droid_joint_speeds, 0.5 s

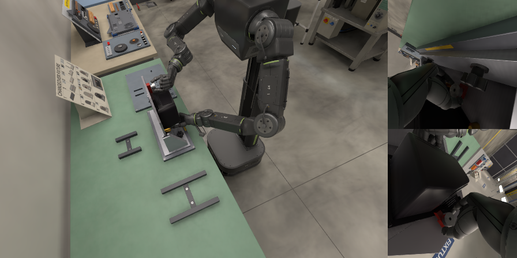R joints 48 30 -76 125 -13 -56 -37, 502 39 1176, 100 0 0, 0 95 -30, 21, tips 12 15 104, 12 62 105, 6 36 60, -8 34 52, -18 33 47. L joints 19 43 -67 101 -63 -24 -12, 502 110 960, 100 0 7, -4 86 50, 21, tips 13 -16 105, 13 -62 105, 5 -37 61, -8 -34 54, -18 -33 49. Torso joints 892. Base. Camera 522 691 1701, -13 -56 -82, -92 38 -11

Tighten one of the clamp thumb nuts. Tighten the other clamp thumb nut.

[0.00, 0.00, 0.00, 0.00, -0.01, -0.01, 0.00, 0.91, 0.002, 0.025, -0.004, 0.004, -0.023, -0.004, 0.000, 0.000, 0.000, 0.002, 0.000, 0.001, 0.001, 0.000, 0.004, 0.00, 0.00, 0.00, 0.00, 0.00, 0.00, 0.00, 0.96, 0.002, -0.030, -0.006, 0.004, 0.027, -0.006, 0.001, 0.002, -0.002, 0.000, 0.000, -0.002, 0.000, 0.001, -0.002, 0.000, 0.000, 0.000, 0.000]
